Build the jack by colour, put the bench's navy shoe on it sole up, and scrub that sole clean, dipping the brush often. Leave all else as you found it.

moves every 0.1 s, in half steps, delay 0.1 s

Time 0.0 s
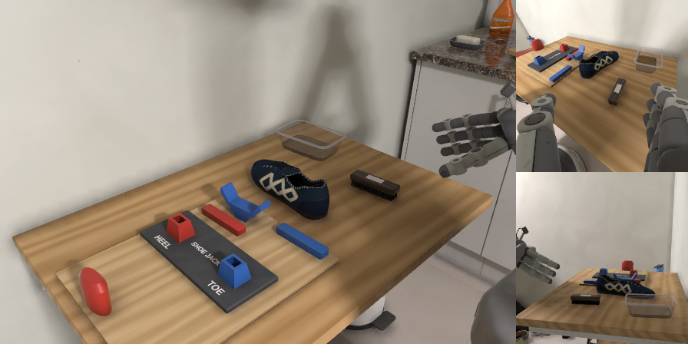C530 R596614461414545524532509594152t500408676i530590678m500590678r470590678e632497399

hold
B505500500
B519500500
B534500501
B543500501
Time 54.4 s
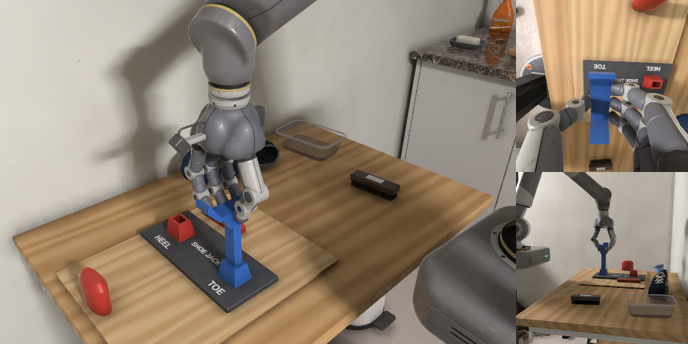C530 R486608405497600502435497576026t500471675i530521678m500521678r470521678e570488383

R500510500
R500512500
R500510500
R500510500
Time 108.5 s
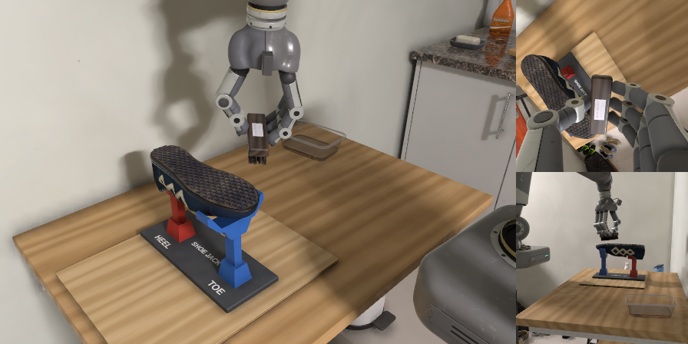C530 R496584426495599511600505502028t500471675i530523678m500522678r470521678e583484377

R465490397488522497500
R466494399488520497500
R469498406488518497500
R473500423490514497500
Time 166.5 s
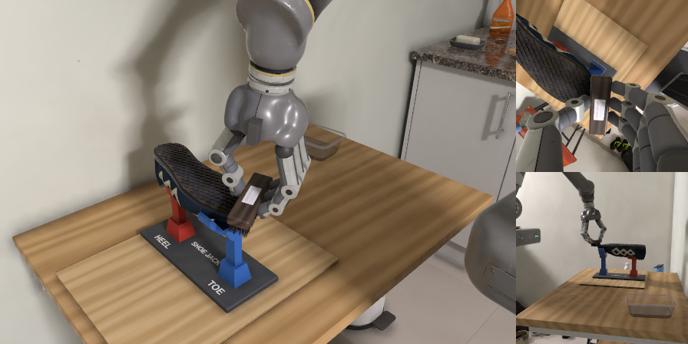C530 R494596400490598514595514471028t500470675i530522678m500521678r470521678e570464360

R407490590485500489500
R410494590483500487500e398558557
R410498590490500493500
R425500577
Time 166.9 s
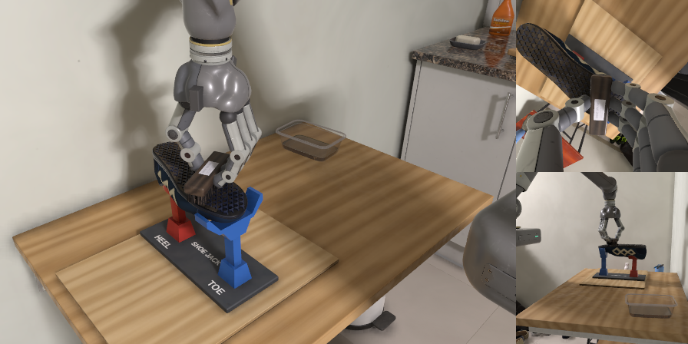C530 R474593418498600504595504470028t500470675i530522678m500521678r470520678e549475370

R460502544
hold
hold
R503480508501498502500
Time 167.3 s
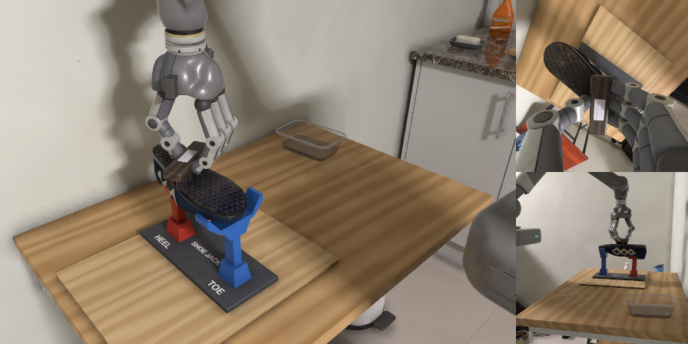C530 R469593423497600504595504470028t500470675i530522678m500521678r470520678e545479373

R510458520503496500500
R527458547506488501500
R541476574510480503500
R549494591511476502500
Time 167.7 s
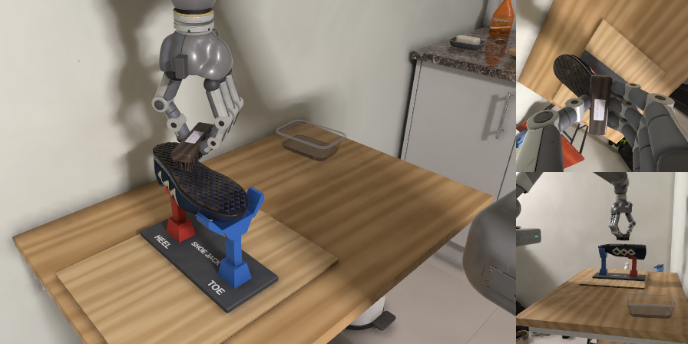C530 R475586433496600508598506479028t500470675i530522678m500521678r470520678e550475375

R551500594511474502500
R552508591511474502500
R553512590512474503500
R553516590512474503500
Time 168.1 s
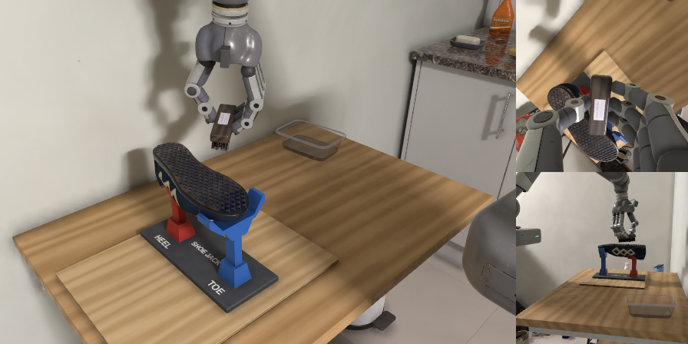C530 R486587454492598515600509500028t500470675i530522678m500521678r470520678e555474382

R552518591512476503500
R552520591512476503500
R552520591514474502500
R553520590514474502500
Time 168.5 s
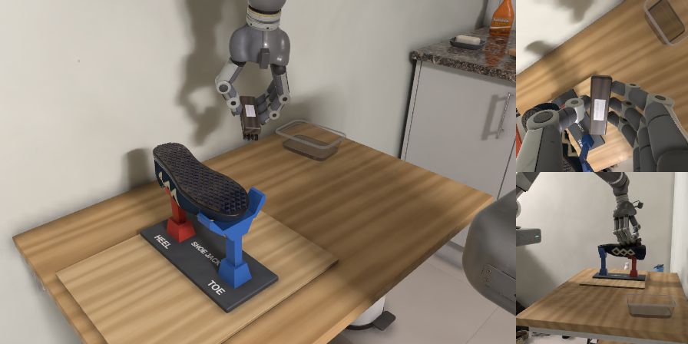C530 R497592474486596522597510520028t500470675i530522678m500521678r470520678e559474391

R553522590512476503500
R552524591511476502500
R550524589511476502500
R550526589512474503500
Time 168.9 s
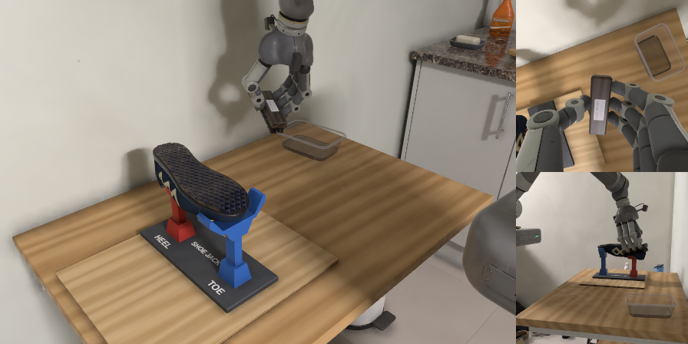C530 R508597494480594527592508539028t500470675i530522678m500521678r470520678e564477404

R550526589512474503500
R552528591512476503500e554526574
R550530589512476503500e559532578
R551534587511476505500e560538575
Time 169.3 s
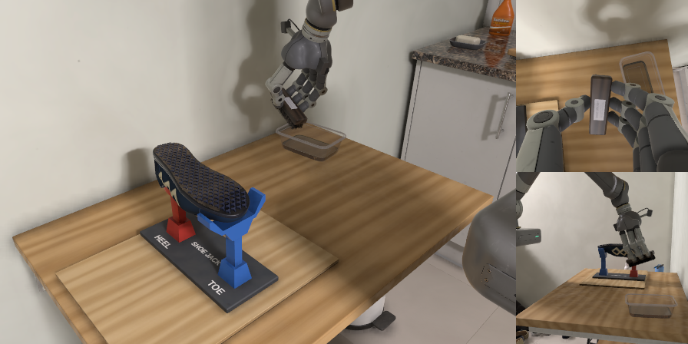C530 R519603514473591531582505557028t500470675i530522678m500521678r470520678e574484420

R548536586511476505500
R546540583511476505500
R544540577511478505500
R536532563510484503500
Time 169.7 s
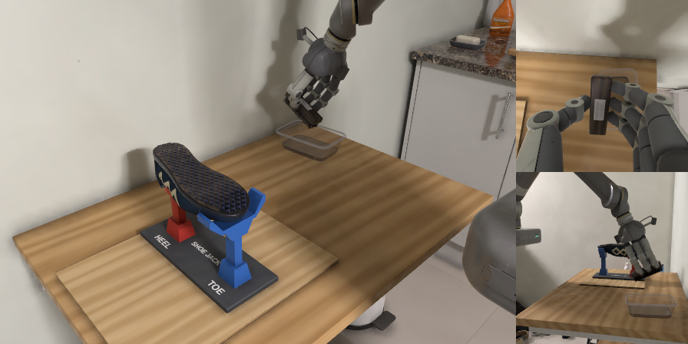C530 R530612532465588532571502571028t500470675i530522678m500521678r470520678e587495436

R525522544507488502500
R511512522
hold
R497500500503500500500
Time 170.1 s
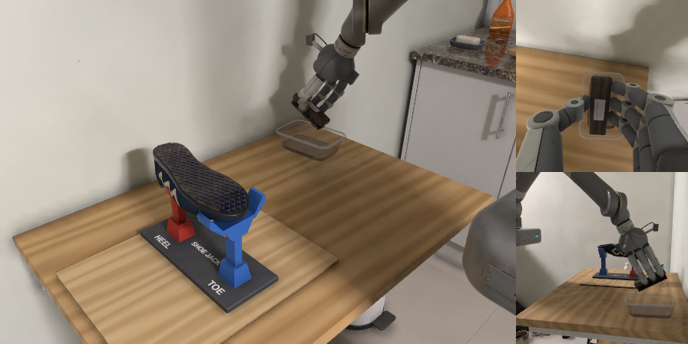C530 R533615539463587533567501575028t500470675i530522678m500521678r470520678e591500440

hold
hold
R499522498
R499544498
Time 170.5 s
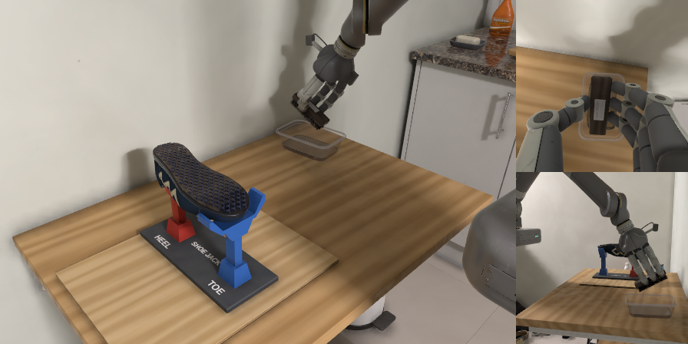C530 R533617539463586534567500575028t500470675i530522678m500521678r470520678e591501441

R499564498
R502568499
R502560499
R501542502
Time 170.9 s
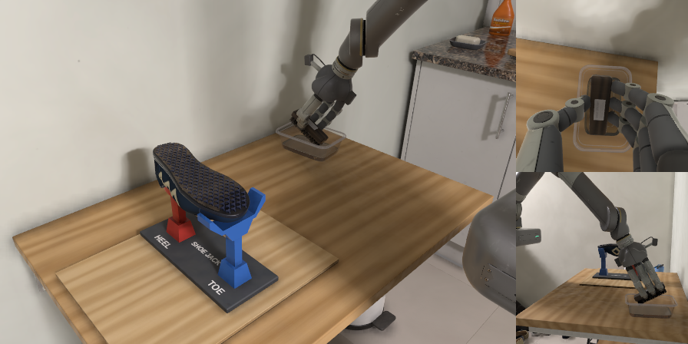C530 R533631538463587533566500575028t500470675i530522678m500521678r470520678e592509446

R500522500
hold
hold
hold
